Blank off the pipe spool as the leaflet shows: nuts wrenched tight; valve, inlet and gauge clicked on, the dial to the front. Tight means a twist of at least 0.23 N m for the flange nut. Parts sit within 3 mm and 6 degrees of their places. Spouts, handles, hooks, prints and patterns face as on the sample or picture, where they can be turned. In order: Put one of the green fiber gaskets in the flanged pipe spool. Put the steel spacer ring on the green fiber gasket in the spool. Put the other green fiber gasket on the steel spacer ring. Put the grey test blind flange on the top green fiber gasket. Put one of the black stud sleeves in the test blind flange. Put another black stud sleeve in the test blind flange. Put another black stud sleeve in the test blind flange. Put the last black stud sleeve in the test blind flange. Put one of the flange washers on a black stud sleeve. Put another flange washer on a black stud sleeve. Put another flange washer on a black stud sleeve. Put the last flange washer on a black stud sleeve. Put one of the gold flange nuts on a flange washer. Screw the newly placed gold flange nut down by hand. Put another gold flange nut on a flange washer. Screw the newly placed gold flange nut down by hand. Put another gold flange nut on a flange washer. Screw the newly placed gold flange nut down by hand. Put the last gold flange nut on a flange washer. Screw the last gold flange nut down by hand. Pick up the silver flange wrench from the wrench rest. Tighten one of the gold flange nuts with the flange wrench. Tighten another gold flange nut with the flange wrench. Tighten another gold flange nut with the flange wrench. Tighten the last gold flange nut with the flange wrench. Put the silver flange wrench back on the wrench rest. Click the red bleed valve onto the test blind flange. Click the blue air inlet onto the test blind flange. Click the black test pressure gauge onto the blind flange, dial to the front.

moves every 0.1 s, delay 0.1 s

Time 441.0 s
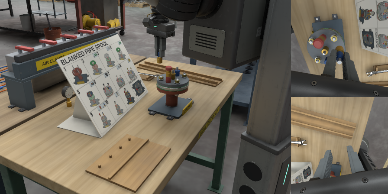C525 R577560591500600500599500486032e636474596 L518581517500600500437500577015e464487496

L545506517
L528511510
L512513504e511508509
L502509500
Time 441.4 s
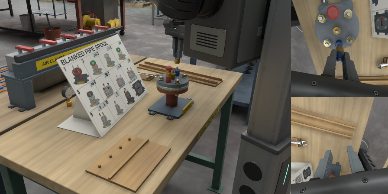C525 R578560592500600500599500486032e636474596 L534585523500600499437500577015e480490508

L499503499
hold
hold
L500503500
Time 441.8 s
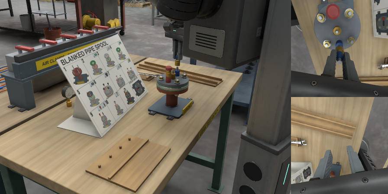C525 R577560592500600500599500486032e636474596 L534587523500600500437500577015e481491509

L500507499
L500511499
L500513499
L500513500
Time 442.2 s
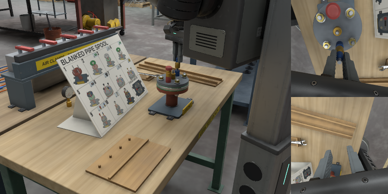C525 R577560592500600500599500486032e636474596 L534590523500600500437500577015e481493510

L500513500
L500512500
L500514500
L500515500
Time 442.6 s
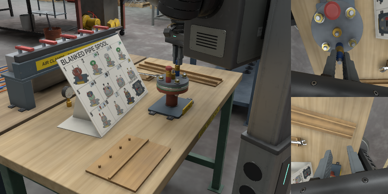C525 R578560591500600500599500486032e636474596 L534592523500600500437499577015e481496511

L500516500
hold
L500515500
L500512500
L500508500
L500505500
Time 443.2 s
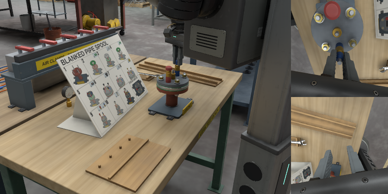C525 R577560591500600500599500486032e636474597 L534592523500600500437500577015e481496511

L500502500
L500501500
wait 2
L500501500500500500509
hold
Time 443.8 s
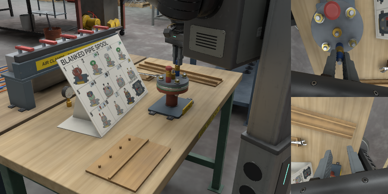C525 R577560592500600500599500486032e636474596 L534592523500600500437500577015e481496511

L500499500
L500497500
L500495500
L500494500
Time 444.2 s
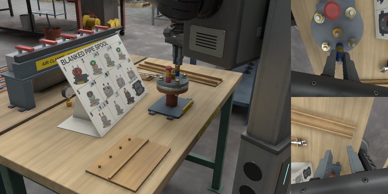C525 R577560592500600500599500486032e636474596 L534592523500600500437500577016e481496511

L500494500500500500509
hold
hold
hold
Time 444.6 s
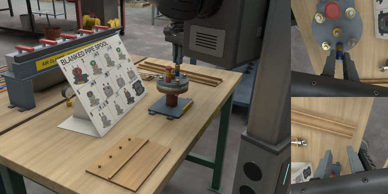C525 R577560592500600500599500486032e636474596 L534591523500600500437500577016e481495510

hold
L500499500500500500512
hold
hold
hold
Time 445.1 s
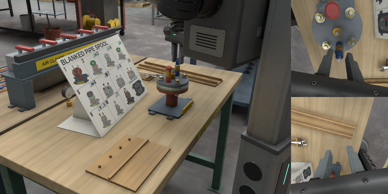C525 R577560592500600500599500486032e636474596 L534590523500600500437500577028e481495510

L500494499
L500483499
L497470500
L494460500500499500500e493466485
L482461499500498500507e483466478
